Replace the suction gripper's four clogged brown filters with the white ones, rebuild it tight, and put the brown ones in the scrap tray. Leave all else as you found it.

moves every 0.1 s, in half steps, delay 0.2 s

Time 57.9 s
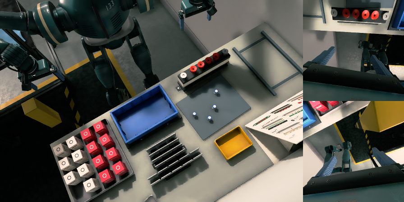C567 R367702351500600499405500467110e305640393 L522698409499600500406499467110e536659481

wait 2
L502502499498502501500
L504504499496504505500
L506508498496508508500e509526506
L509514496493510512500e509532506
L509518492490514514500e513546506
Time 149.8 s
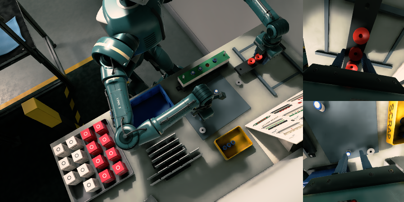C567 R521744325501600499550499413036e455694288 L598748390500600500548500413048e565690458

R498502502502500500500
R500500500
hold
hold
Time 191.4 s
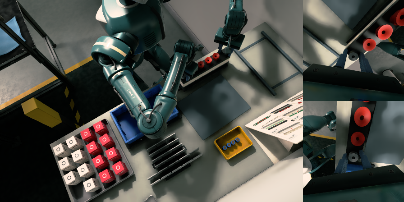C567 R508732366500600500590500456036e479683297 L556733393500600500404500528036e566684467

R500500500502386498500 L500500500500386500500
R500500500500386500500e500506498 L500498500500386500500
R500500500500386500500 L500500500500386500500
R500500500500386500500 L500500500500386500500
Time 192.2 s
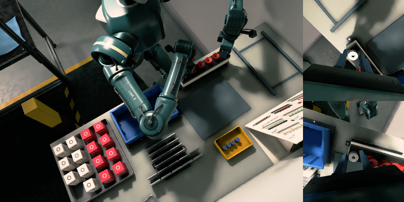C567 R509733366500600500535500594036e479687297 L556733393500600500482500402036e566682468

R500500500500388500500 L500500500500386500500
R500500500500388498500 L500502500500388500500e500492502
R500500500500394500500 L500500500500394500500
R500500500500432500500 L500498500500432500500
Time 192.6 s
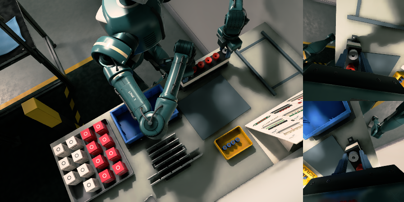C567 R508732365500600500463500593036e479688297 L556733393500600500552500415036e566682468

L500500500
hold
R500500500500500500464 L500500500500500500464
hold
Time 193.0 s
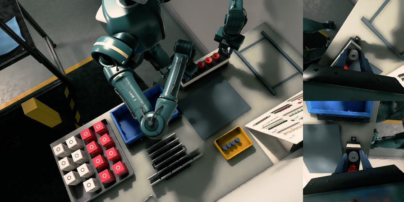C567 R508732366500600500430500571036e479689297 L556733393500600500582500442036e566681468

hold
hold
hold
hold
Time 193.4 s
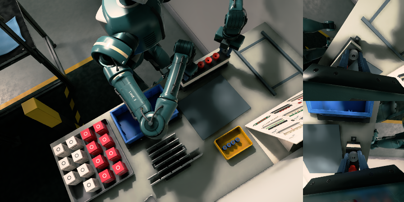C567 R508732365500600500430500571025e479689297 L556733393500600500582500442026e566681468

R500500500500508500500 L500500500500508500500
R500500500500546500500e498490498 L500500500500548500500
R500500500500588500500 L500500500500590500500
R500500500500610500500 L500500500500608500500e500500500
R500500500500614500500 L500500500500612500500
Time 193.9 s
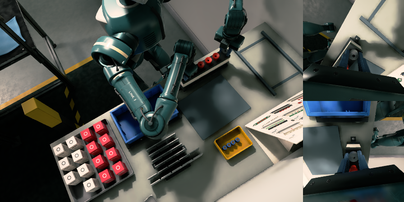C567 R508732365500600500448500585025e479688297 L556733393500600500566500425026e566682468

R500500500500614502500 L500500498500614500500
R500500500500612502500 L500500498500614500500
R500500500500612502500 L500500498500614500500
R500500500500614502500e500488500 L500500498500612500500e500500500
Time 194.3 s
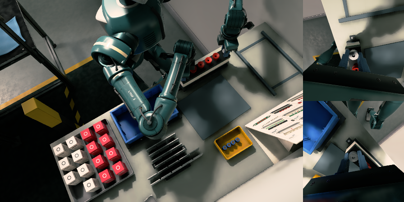C567 R509732366500600500528500596025e479687297 L556733393500600500489500401026e566683468

R500500500500614502500 L500500498500612500500
R500500500500614502500 L500500498500614500500
R500500500500612502500 L498500498500614500500
R500500500500612502500 L498500498500614500500e500502498
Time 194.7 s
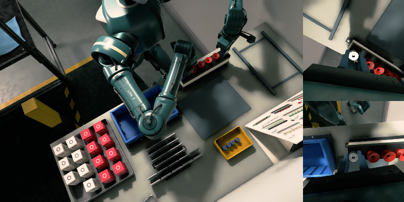C567 R509733366501600500590499544025e478685297 L556733393500600500419500441025e566684468

R500500500500614502500 L499500496500614500500
R500500500500614502500e500486500 L499500496500614500500
R500500500500614502500 L498500498500614500500e499500494
R500500500502614502500 L498500498500612500500
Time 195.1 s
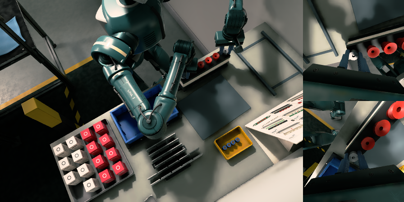C567 R509733366501600500593499463025e478683297 L556733393500600500402500521025e566685468

R500500500502614502500 L498500498500614500500
R500500500502614502500 L498500498500614500500
R500502500502612502500 L496500497500614500500e500500498
R500502500502612502500 L496500497500614500500
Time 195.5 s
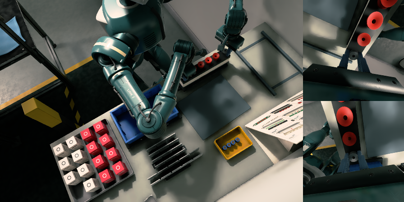C567 R509733366501600500534499406025e478682297 L556733393500600500450500587025e566686468

R500502500502614502500 L496500497500614500500
R500502500500614502500e498486500 L496500497500614500500
R500502500500614500500 L496500497500614500500e500496500
R500502500500614500500 L498500500500614500500
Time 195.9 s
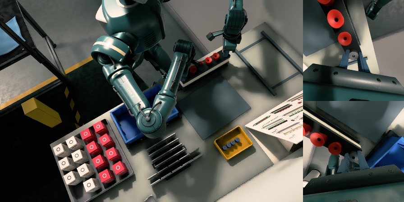C567 R509733366500600500453500412025e478679297 L556733393500600500531500595025e566686468

R500502498500614502500 L498500500500614500500
R500502498500606502511 L498500500500606500511
R500502498500566502500 L498500500500566500500
R500502498500526500500 L498502500500526500500
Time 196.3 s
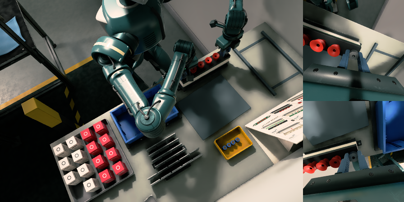C567 R509733366500600500403500475025e478677297 L556733393500600500591500541026e566686468

R500500500 L500502500
L500500500
hold
hold
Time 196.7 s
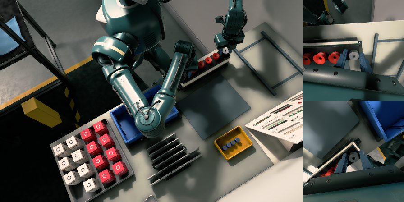C567 R509733365500600500400500495036e477677297 L556733393500600500598500522036e566687468

R500500500500452500500 L500500500500452498500
R500500500500406500500 L500500500500406498500e500494500
R500500500500388500500 L500500500500388500500
R500500500500388500500 L500500500500386500500
R500500502500386500500 L500500500500386500500e500494502
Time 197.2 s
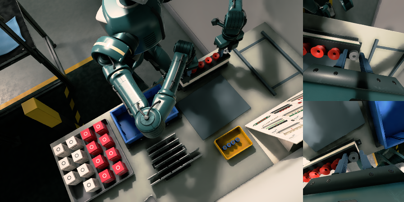C567 R509733365500600500412500453036e478679297 L556733393500600500579500561036e566686467

R500500500500386500500e500506498 L500500500500388500500
R500500500500386500500 L500500500500388500500
R500500500502388500500 L500500500500386500500
R500500500502388500500 L500500500500386500500
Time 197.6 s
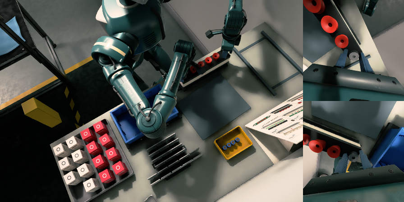C567 R509733365500600500476500403036e478680297 L555733393500600500508500600036e566685467

R500500500500386500500 L500500500500386500500
R500500500500386498500e502504500 L500500500500386500500e497492504
R500500500500386498500 L500500500500386500500
R500500500500386500500 L500498500500388498500
